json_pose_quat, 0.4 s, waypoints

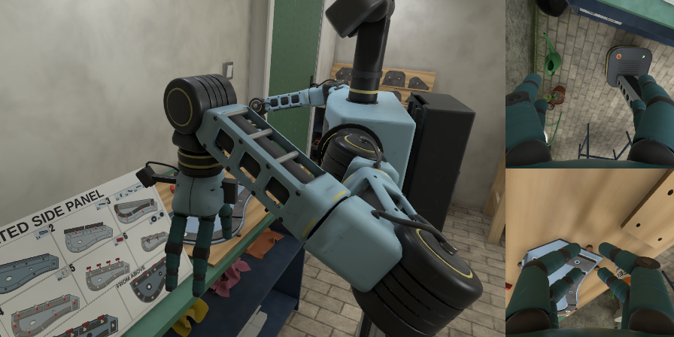R 376 -502 910, -6 26 -96, -97 -25 -1, 20, tips 18 -18 131, 19 18 131, -19 18 131, -19 -18 131. L 272 409 1124, 0 0 -100, 0 -100 0, 112, tips 19 66 131, 19 -66 131, -19 -66 131, -19 66 131. Base. Camera 118 825 1444, 19 -90 -38, -97 -22 5
{"right": {"position": [0.376, -0.502, 0.910], "rotation": [0.086, -0.784, 0.606, 0.105], "gripper": 0.020, "thumb": [0.018, -0.018, 0.131], "index": [0.019, 0.018, 0.131], "middle": [-0.019, 0.018, 0.131], "ring": [-0.019, -0.018, 0.131]}, "left": {"position": [0.272, 0.409, 1.124], "rotation": [0.000, -1.000, 0.000, 0.001], "gripper": 0.112, "thumb": [0.019, 0.066, 0.131], "index": [0.019, -0.066, 0.131], "middle": [-0.019, -0.066, 0.131], "ring": [-0.019, 0.066, 0.131]}, "base": [0.000, 0.000, 0.000]}

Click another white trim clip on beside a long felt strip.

{"right": {"position": [0.275, -0.623, 0.900], "rotation": [0.082, -0.784, 0.606, 0.105]}, "left": {"rotation": [0.001, -1.000, 0.000, 0.001]}}
